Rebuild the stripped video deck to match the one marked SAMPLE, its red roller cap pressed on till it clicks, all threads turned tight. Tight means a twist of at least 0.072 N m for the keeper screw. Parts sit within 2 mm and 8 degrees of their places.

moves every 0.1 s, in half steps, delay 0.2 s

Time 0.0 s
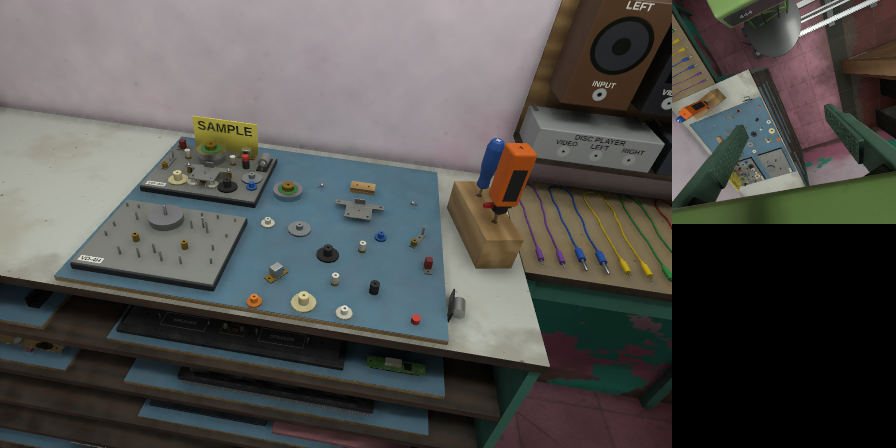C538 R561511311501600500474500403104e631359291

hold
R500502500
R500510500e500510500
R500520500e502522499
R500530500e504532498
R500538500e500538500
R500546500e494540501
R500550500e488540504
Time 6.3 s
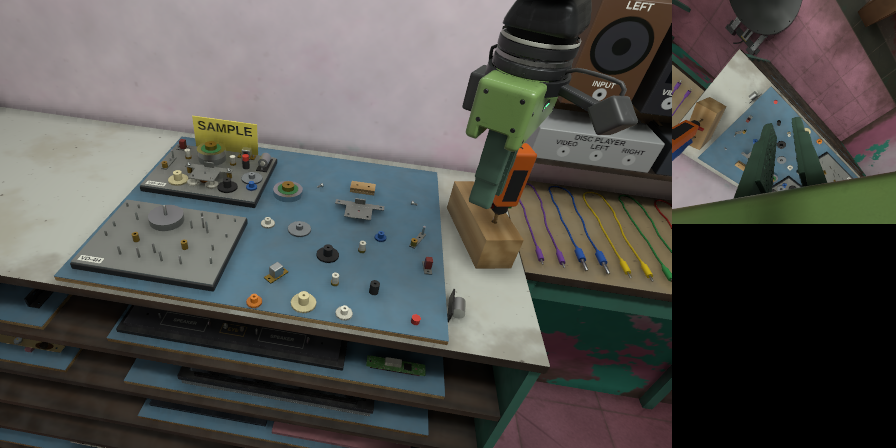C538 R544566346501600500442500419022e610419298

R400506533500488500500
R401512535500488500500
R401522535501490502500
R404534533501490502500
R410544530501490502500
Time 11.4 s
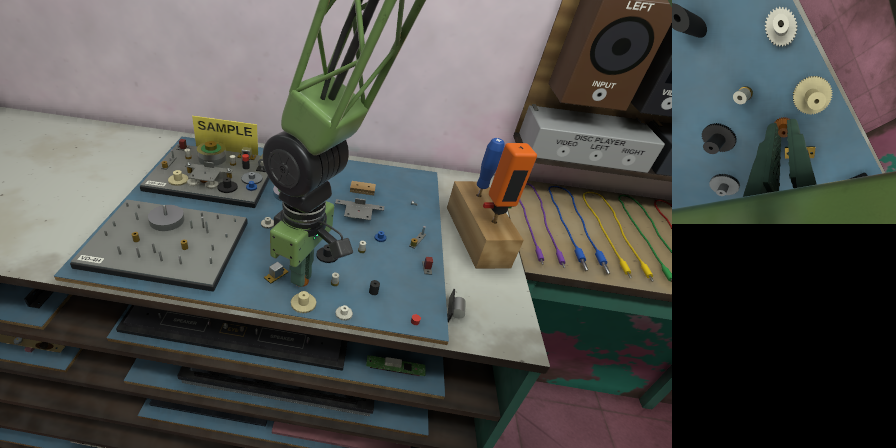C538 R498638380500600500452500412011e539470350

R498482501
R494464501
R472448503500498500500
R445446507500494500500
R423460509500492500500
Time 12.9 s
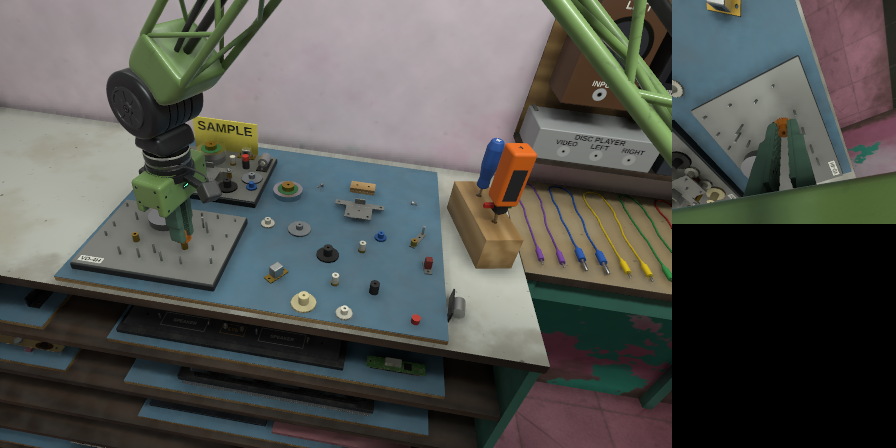C538 R446624387500600500469500405011e523482344

R469522505501496502500
R488514502
R496504500500500500500
hold
hold
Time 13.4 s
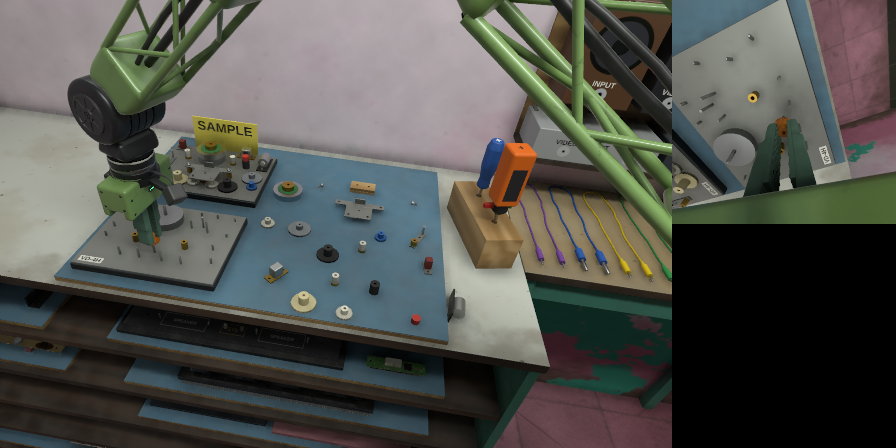C538 R435627389500600500473500404011e515492345

R502504499
R503508501
R501510502
R500512500
R500516500
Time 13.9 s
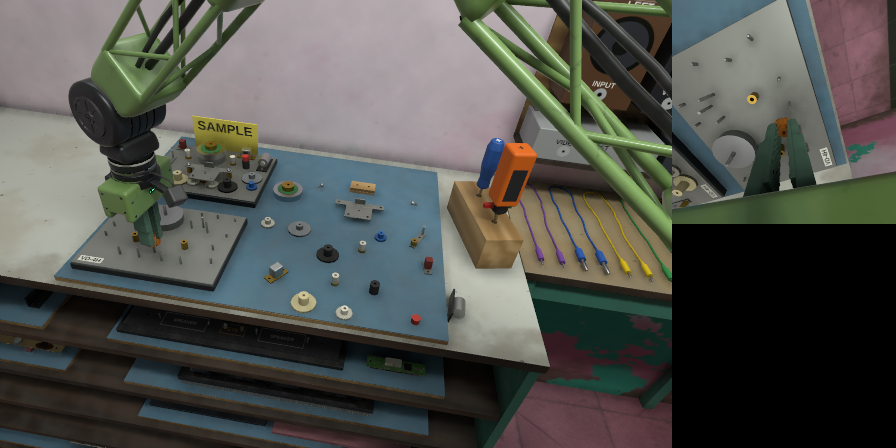C538 R435628389500600500473500404011e515493345

R502522499
R502524499
R502518499
hold
R502504499
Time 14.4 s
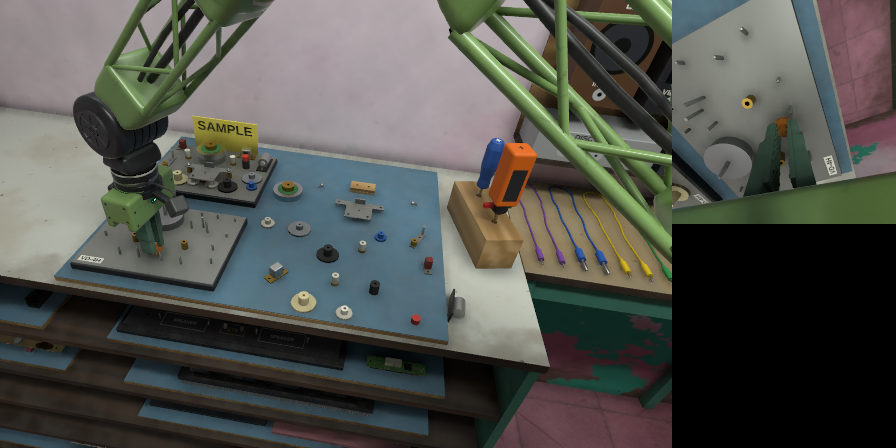C538 R435633389500600500473500404011e513495346

hold
R502500499
R502500499500500500511
hold
hold
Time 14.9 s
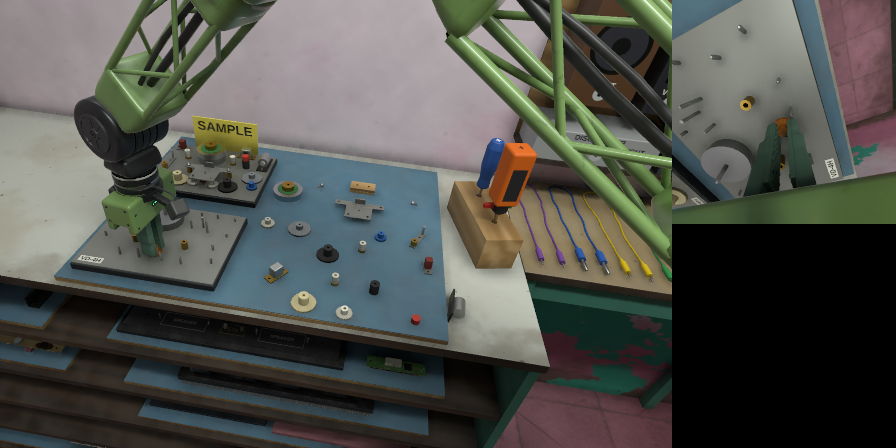C538 R435634389500600500473500404011e513496346

hold
R500498500
R500480500
R504458503
R524442515500498500500
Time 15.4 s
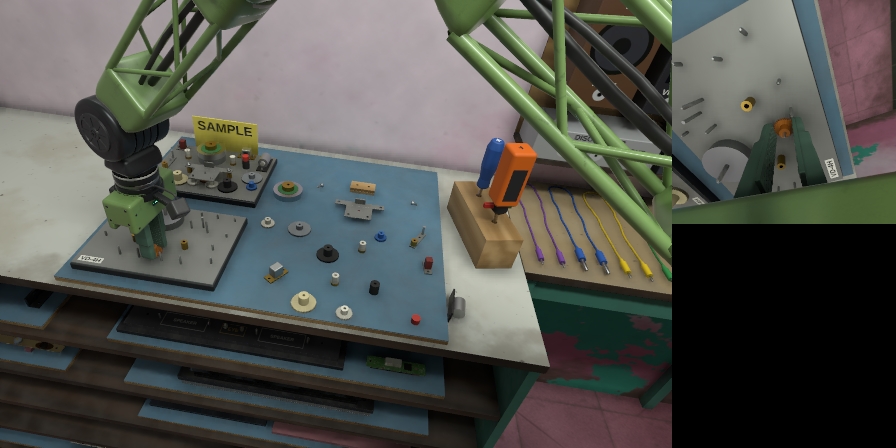C538 R435633389500600500473500404022e513496346

R546442530500496500500
R566460544500494500500
R581482550499494498500
R586496556499492498500
R588500555500492500500
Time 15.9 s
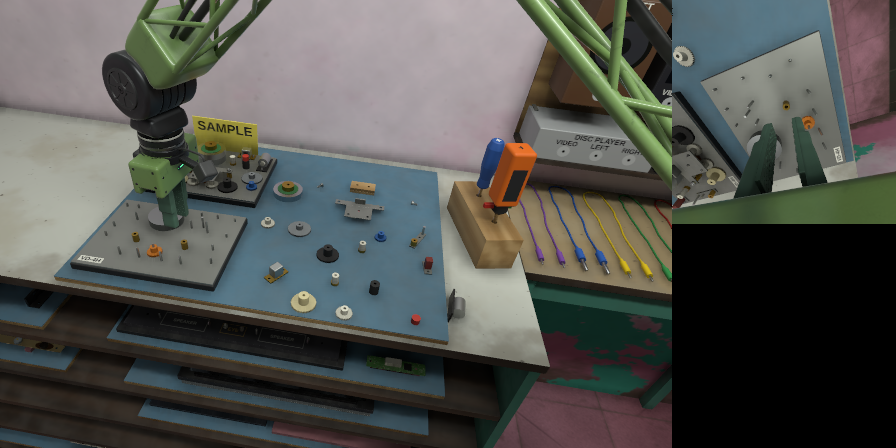C538 R447621397500600500476500403022e522485348

R588506555500492500500
R587512553500494500500
R581528550500494500500
R569538545499494498500
R546544530499496498500
